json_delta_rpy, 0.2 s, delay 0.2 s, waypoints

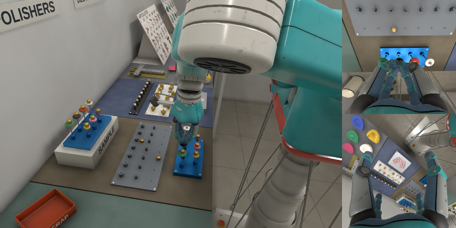R 352 -224 1182, 0 0 -100, 0 100 0, 126, tips 0 -73 123, 72 0 123, 0 72 123, -72 0 123. L 371 185 939, 2 -1 -100, 78 -63 2, 0, tips 0 6 123, 8 0 124, 0 -7 124, -8 0 124. Camera 293 676 1341, 20 -81 -55, -96 -26 4

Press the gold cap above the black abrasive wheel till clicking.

{"right": {"position": {"x": 1.8, "y": 1.0, "z": -0.4}, "rotation": {"roll": -0.1, "pitch": 0.1, "yaw": 0.0}}, "left": {"position": {"x": -1.6, "y": 1.3, "z": -3.7}, "rotation": {"roll": 0.7, "pitch": 0.5, "yaw": 0.2}, "thumb": {"thumb_x": 0.0, "thumb_y": -7.4, "thumb_z": -3.9}, "index": {"index_x": -11.3, "index_y": 0.0, "index_z": -6.1}, "middle": {"middle_x": 0.0, "middle_y": 10.3, "middle_z": -5.5}, "ring": {"ring_x": 10.7, "ring_y": 0.0, "ring_z": -5.2}}}
